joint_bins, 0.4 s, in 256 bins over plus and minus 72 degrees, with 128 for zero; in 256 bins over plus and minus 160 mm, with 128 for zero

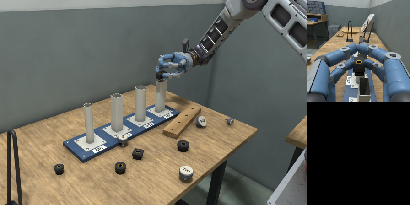R joints 21 55 85 71 101 -58, 899 16 967, 0 100 -6, 100 0 9, 0, tips 18 -8 142, 18 5 141, -18 16 145, -18 -16 145. Torso joints 357. Base. Camera 318 695 1261, 60 -67 -44, -72 -69 6

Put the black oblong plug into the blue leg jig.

130 135 120 131 133 137 29 128 120 132 128 140 134 128 140 134 128 116 133 128 128 128 128
